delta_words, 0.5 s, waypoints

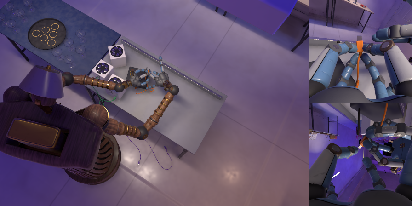R 77 1824 962, -56 39 73, -76 -60 -25, 23, tips 0 -22 179, 146 0 157, 0 21 179, -144 0 160. L 40 1878 973, 83 17 54, 33 -92 -22, 15, tips 0 20 177, 20 -3 177, -1 -15 175, -14 0 175. Base. Camera 2877, 5 93 35, 100 -5 0

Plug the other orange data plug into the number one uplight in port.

R right 0 tipaway 0 open 1t500501500i501500499m500500500r497500498 L left 20 down 10 near 25 tipnear 3 ccw 1 tipleft 6 close 15t500495497i491503495m501501500r502500499 B500500499
